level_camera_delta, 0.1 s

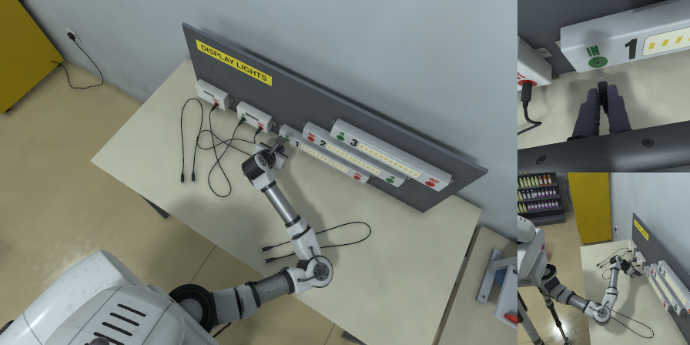R 67 1040 553, 39 67 63, 85 0 -53, 11. Base. Camera 1116, -1 91 41, 100 1 0

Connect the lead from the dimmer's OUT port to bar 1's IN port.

R505498509500501500489
